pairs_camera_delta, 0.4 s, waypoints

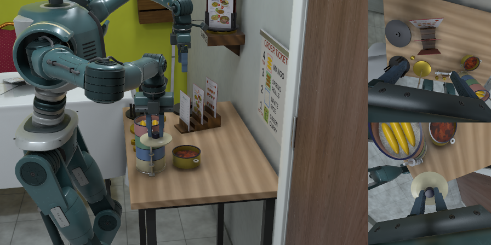R -84 29 1464, 1 91 41, 100 0 -3, 22. L -5 -216 1830, 1 92 40, 11 40 -91, 110. Base. Camera 812, -1 -91 -41

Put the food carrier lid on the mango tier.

R: position x=-10 y=-84 z=+17 rotation rx=+0.1 ry=-8.2 rz=-3.5 grip=-6 | L: position x=-1 y=+0 z=+1 | base forward=+1 left=+0 turn_left=+0.0
